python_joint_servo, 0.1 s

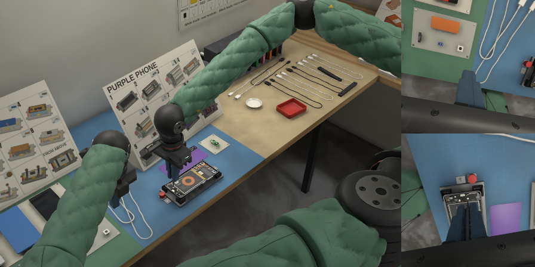R joints 98 2 -114 94 -84 66 -11, 666 237 79, 0 0 -100, 99 17 0, 9. L joints 88 78 -97 123 77 -77 50, 633 450 142, 15 1 -99, 7 -100 0, 0. Torso joints 735. Base. Camera -92 758 994, 59 -49 -64, -64 -77 0
right.servo_j([1.703, 0.034, -1.985, 1.636, -1.468, 1.149, -0.184])
right.gripper.move(0.009)
left.servo_j([1.529, 1.368, -1.693, 2.147, 1.344, -1.340, 0.878])
left.gripper.move(0.000)
torso.move(0.735)
base.move(0.000, 0.000, 0.000)

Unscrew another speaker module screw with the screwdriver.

right.servo_j([1.724, 0.022, -2.010, 1.634, -1.443, 1.127, 0.319])
right.gripper.move(0.000)
left.servo_j([1.529, 1.368, -1.693, 2.147, 1.344, -1.339, 0.878])
base.move(0.000, 0.000, 0.001)
